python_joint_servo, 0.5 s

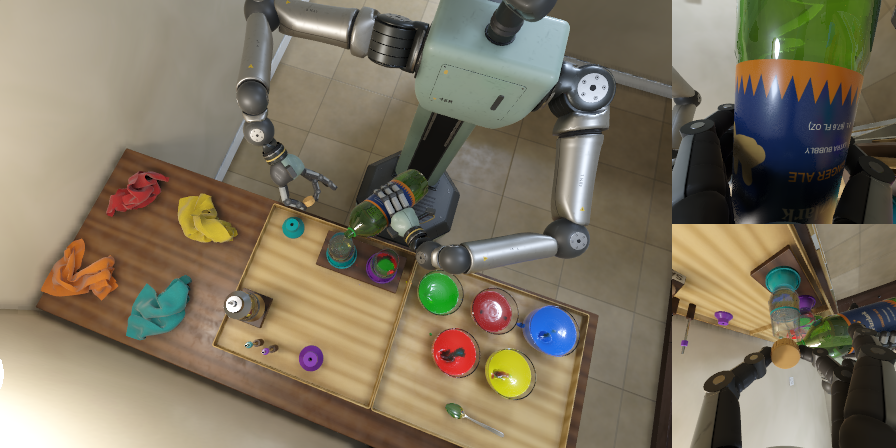R joints 126 94 -120 119 -55 25 -24, 484 -327 266, 37 64 -68, -86 51 1, 23, tips 0 -19 144, 23 78 145, 0 21 146, -23 78 145. L joints 68 20 -80 89 -61 40 26, 381 -127 191, -61 -69 -38, 32 22 -92, 79, tips 0 56 143, 23 -42 147, 0 -40 147, -23 -39 147. Torso joints 811. Base. Camera 769 -135 1232, -25 -10 -96, -33 94 -1
right.servo_j([2.206, 1.646, -2.103, 2.071, -0.951, 0.440, -0.428])
right.gripper.move(0.023)
right.move_thumb(0.000, -0.019, 0.144)
right.move_index(0.023, 0.078, 0.145)
right.move_middle(0.000, 0.021, 0.146)
right.move_ring(-0.023, 0.078, 0.145)
left.servo_j([1.191, 0.356, -1.389, 1.549, -1.060, 0.704, 0.458])
left.gripper.move(0.079)
left.move_thumb(0.000, 0.056, 0.143)
left.move_index(0.023, -0.042, 0.147)
left.move_middle(0.000, -0.040, 0.147)
left.move_ring(-0.023, -0.039, 0.147)
torso.move(0.811)
base.move(0.000, 0.000, 0.000)

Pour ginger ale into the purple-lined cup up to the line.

right.servo_j([2.206, 1.648, -2.103, 2.074, -0.952, 0.438, -0.428])
right.gripper.move(0.008)
right.move_thumb(0.000, 0.016, 0.124)
right.move_middle(0.000, -0.033, 0.105)
right.move_ring(-0.023, 0.077, 0.145)
left.servo_j([1.196, 0.359, -1.389, 1.559, -1.057, 0.693, 0.455])
left.gripper.move(0.064)
left.move_thumb(0.000, 0.009, 0.136)
left.move_index(0.023, -0.015, 0.141)
left.move_middle(0.000, -0.012, 0.140)
left.move_ring(-0.023, -0.012, 0.140)
